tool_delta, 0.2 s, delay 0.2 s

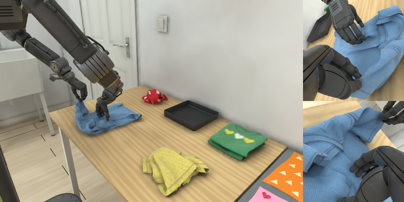R -238 512 926, 6 100 -5, -74 8 67, 46, tips 13 10 105, 18 68 105, 3 68 106, -10 69 102, -23 71 92. L -377 463 1029, 0 100 0, -96 0 27, 0, tips 13 -37 103, 19 -48 105, 4 -45 104, -10 -42 102, -24 -44 92. Base. Camera 1311, 0 42 91, 100 1 0

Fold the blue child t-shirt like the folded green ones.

R500502516500500500501t500500500i500501500r500500500 L500500500t502484492i498512495m500503499r500499500l500499500 B500500500
